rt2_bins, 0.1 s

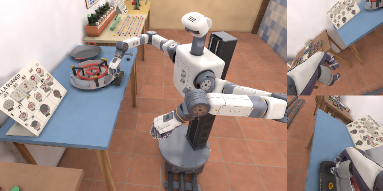R 485 -325 74, 0 0 -100, 80 60 0, 0, tips 15 37 125, 16 56 126, 6 43 75, -10 40 66, -21 39 60. L 420 410 224, 0 -1 -100, -94 33 -1, 16, tips 15 -31 124, 24 -62 125, 6 -62 125, -10 -40 66, -21 -39 59. Base. Camera 632 846 819, -23 -74 -63, -95 30 -1

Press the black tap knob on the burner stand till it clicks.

0 128 128 126 128 128 128 255 128 128 128 128 128 128 128 128 128 128 128 128 128 128 128 128 128 128 128 128 128 213 128 128 128 128 128 128 128 128 128 128 128 128 128 128 128 128 128 128
